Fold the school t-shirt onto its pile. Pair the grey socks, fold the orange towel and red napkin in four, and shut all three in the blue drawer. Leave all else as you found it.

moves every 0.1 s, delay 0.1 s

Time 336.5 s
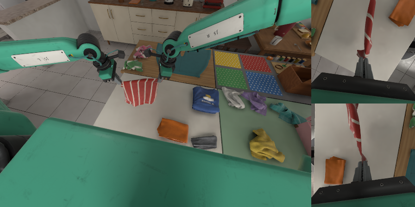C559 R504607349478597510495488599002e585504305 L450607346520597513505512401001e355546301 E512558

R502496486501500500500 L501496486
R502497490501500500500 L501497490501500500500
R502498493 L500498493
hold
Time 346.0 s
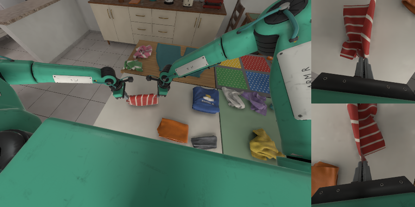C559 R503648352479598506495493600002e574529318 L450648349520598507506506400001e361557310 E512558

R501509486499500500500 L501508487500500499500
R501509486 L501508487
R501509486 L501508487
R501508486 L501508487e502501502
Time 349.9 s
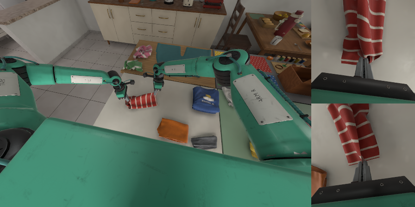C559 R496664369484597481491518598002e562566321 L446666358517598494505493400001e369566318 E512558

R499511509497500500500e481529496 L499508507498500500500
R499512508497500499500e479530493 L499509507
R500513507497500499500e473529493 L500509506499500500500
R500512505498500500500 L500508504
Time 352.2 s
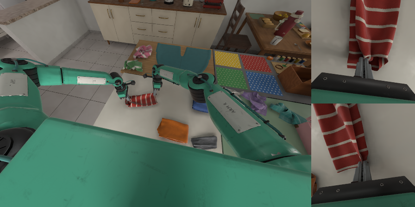C559 R495674376485595473491526596002e547583317 L445673364517599498506496400001e372568320 E512558

L501489496510500501500
L502490496510500501500
L502490496510500500500
L502491495510500500500
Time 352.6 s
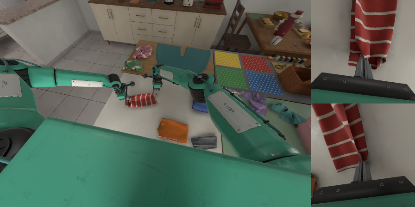C559 R495674376485595473491526596002e547583317 L446668362516598514506513401001e367566315 E512558

L501491493511500501500
L501491493511500501500e492508489
L502491493510500501500e489514485
R501499498500500499500 L503492492510500500500e490524481
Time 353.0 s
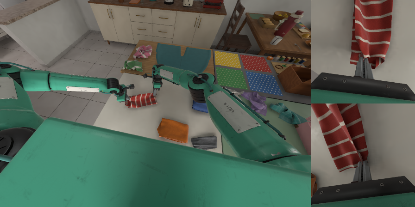C559 R495674376485595473491526596002e547583317 L446665361516595527505527404001e364568312 E512558

L502493493509500500500e490527479
L500493494507500501500e491524480
R503498498500500500500 L500494495506500501500e495518485
R503499498 L500496496504500501500e497512490
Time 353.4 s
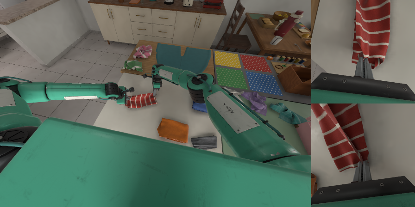C559 R495674376485595473491526596002e546583317 L448662358515591539505539408001e360578303 E512558

L500498497502500500500
hold
hold
hold
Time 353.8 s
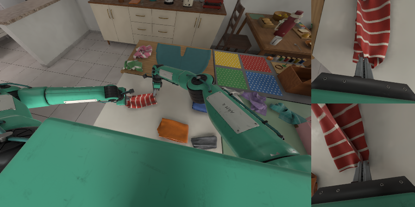C559 R495674376485595472491527596002e546583316 L448661357515589543505543410001e358581300 E512558

hold
L499499498500500501509
hold
L499499499
L499499501
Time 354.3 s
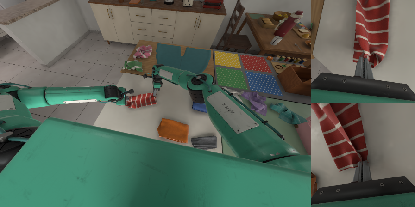C559 R496674376485595473491526596002e546583317 L447661357515589543505543410002e358581300 E512558

L498498501
L497498501
R501498498 L497498502
L498498502
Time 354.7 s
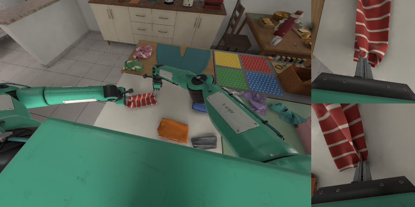C559 R495674376485595473491526596002e546583316 L446661358515589543505543410001e358580300 E512558

L499498500
hold
hold
hold
R501498498500500500518
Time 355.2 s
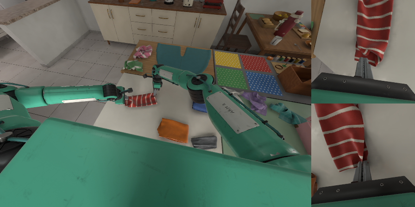C559 R495674376485595473491526596002e546583316 L445661359515589543505543410001e358580299 E512558

hold
hold
R501499497
hold
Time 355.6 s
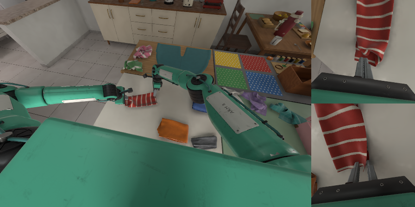C559 R495674376485595473491526596020e546583316 L445661359515589543505543410001e358580299 E512558

hold
hold
R502492500 L497496499499501500500
R503486502 L493491500499502499500
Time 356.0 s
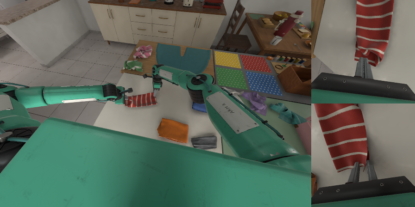C559 R495674376485595473491526596020e546583316 L445661359515589543505543410001e358580299 E512558

R504479503 L489486500498503498500
R504475503501499500504 L485484499496504497507
R501475499503495501500 L480481500494505496500
R495478494505490501505 L477480500494506496505
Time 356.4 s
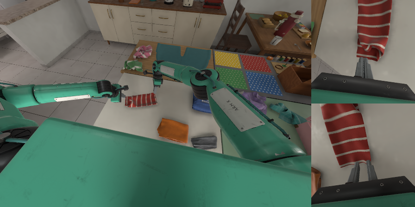C559 R497665378486595474490525596024e552575319 L439655359520591537501538407005e352572293 E512558

R493483493507487501500 L480483500494505497500
R492487492507485500504 L484487499495504497504
R493491492507485500500 L488490499496504497500
R492493492507485501504 L489491500496503498504
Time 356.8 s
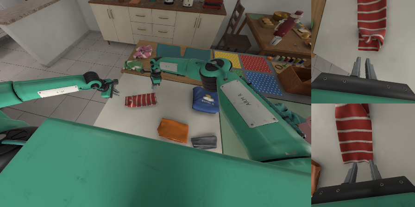C559 R494659376489597480473517595033e555568321 L431649359527592529497531405013e349567288 E512558

R492494493506484501500 L490492500496502499500
R492495493506484500503 L490493499497502498503
R491496492505485500500 L490494498497503498500
R491497492505485500500 L490493498497503498500
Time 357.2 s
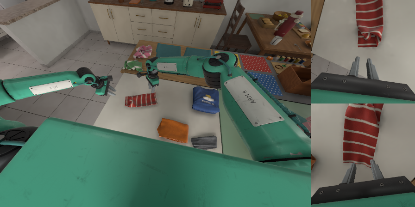C559 R489657373493599488448507585040e556563321 L425645359531592522493525403020e347564284 E512558

R491498493504484500500 L489492499497503497500
R491498493503484500504 L488492499497502497504
R491499493503484500500 L489493499498502497500
R492499493504483500500 L489493498498503497500
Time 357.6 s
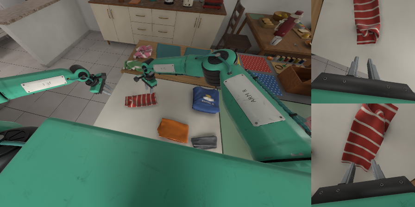C559 R485656370495600492429502570044e554562321 L420643359536592516491521403024e345562281 E512558

R492500493503483499500 L488493498497503497500
R491500493503484499503e493509499 L489493498497503497503
R491500493503484500500e497511499 L490494498498502497500
R492500494502484500500e493506499 L490494497498502497500
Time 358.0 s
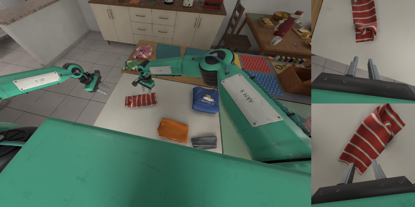C559 R481657368498600495415500552047e552562321 L416640359541591511487518402027e345561279 E512558

R491501494502484500500 L490494497498502497500
R490502494502484500500 L491494497498502497500
R491503493502483499500 L491495498498502497500
R491503494502483499503 L491495498498502497503
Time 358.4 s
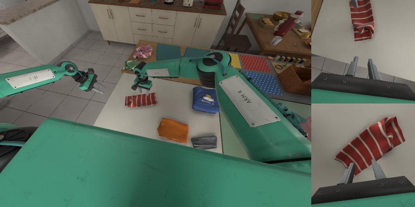C559 R477658365499600498404499526047e549564321 L411638358546589507485515402027e344559276 E512558

R491503494501484500500 L492496497499502497500
R492504495501484500500 L492497496499501497500
R493504495501486500500e492513498 L494497496499501498500
R493503495500489500500e495516497 L495498497499501499500
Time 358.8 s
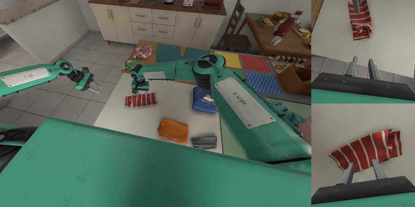C559 R473660364500600500400500501050e546567320 L407637358550586504483514402030e343558275 E512558

R496503497500492500500e496513497 L497499498499500499500
R497502498501494500500 L498499498500500499500
hold
R500499498500499500500
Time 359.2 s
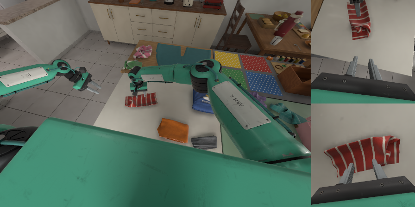C559 R470661363500600500400500491050e545570319 L405637357551586503483513402030e343558274 E512558

hold
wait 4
R501499499
hold
R501499499
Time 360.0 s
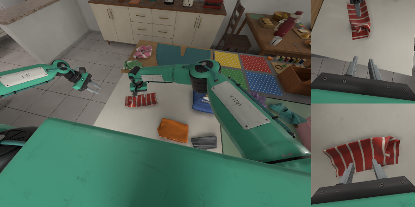C559 R470662363500600500401500490050e545570319 L405637357551586503483514402030e343558274 E512558

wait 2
R501502499
R501505499500500500497
R501508499
R501511499
